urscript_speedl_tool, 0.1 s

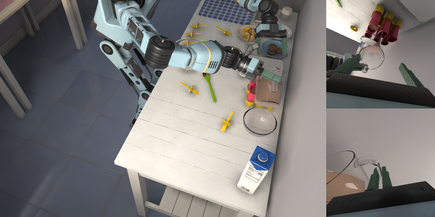R 440 806 759, 85 10 -51, -17 -87 -47, 10. L 482 847 968, 3 53 -85, 99 9 9, 110. Base. Camera 1057, -1 79 61, 100 1 0

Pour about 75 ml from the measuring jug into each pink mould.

speedl(in_tool([0.000, 0.000, 0.000, 0.00, 0.00, 0.00]), a=5) # right
rq_move(255) # right
speedl(in_tool([0.000, 0.000, 0.000, 0.00, 0.00, 0.00]), a=5) # left
rq_move(0) # left
set_base([0.000, 0.000, 0.00])
